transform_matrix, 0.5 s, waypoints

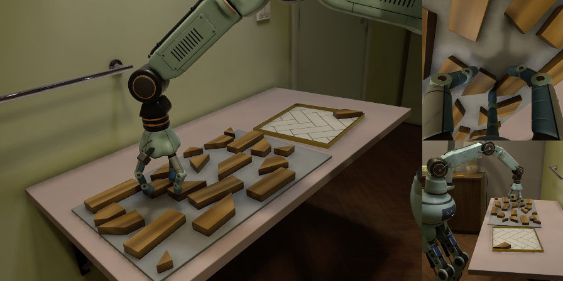R 354 523 52, 0 0 -100, 91 40 0, 60, tips 0 -38 146, 33 19 146, -33 19 147. Base. Camera -378 674 478, 86 -32 -40, -39 -92 -9
matrix: -0.405 0.914 0.003 0.354 0.914 0.405 -0.004 0.523 -0.005 0.001 -1.000 0.052; gripper: 0.060; thumb: 0.000 -0.038 0.146; index: 0.033 0.019 0.146; middle: -0.033 0.019 0.147
base: 0.000 0.000 0.000

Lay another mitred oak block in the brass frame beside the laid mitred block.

matrix: -0.414 0.910 0.000 0.363 0.910 0.414 -0.004 0.492 -0.004 -0.002 -1.000 0.053; gripper: 0.057; thumb: 0.000 -0.036 0.146; index: 0.031 0.018 0.147; middle: -0.032 0.018 0.146
